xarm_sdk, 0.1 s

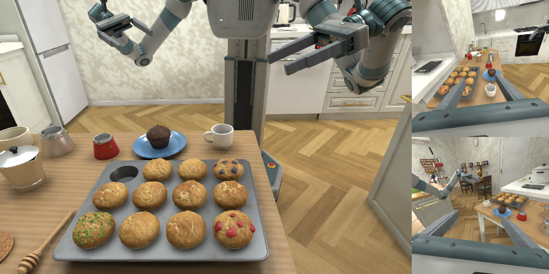R 448 -294 248, 34 89 -29, 88 -41 -24, 128. L 637 260 242, 50 -79 -35, -84 -54 1, 88. Base. Camera 1227 325 383, -79 -35 -51, -39 92 -3
right.set_servo_cartesian([447.8, -293.6, 247.7, -140.7, -67.7, 27.6])
right.set_gripper_position(850)
left.set_servo_cartesian([637.3, 260.4, 241.7, 178.6, -69.7, -56.2])
left.set_gripper_position(584)
base.move(0.0, 0.0, 0.0)

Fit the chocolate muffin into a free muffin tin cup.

right.set_servo_cartesian([447.8, -293.8, 247.7, -140.7, -67.8, 27.6])
left.set_servo_cartesian([656.9, 207.9, 225.4, 178.9, -65.6, -57.6])
base.move(0.2, 0.0, 0.0)
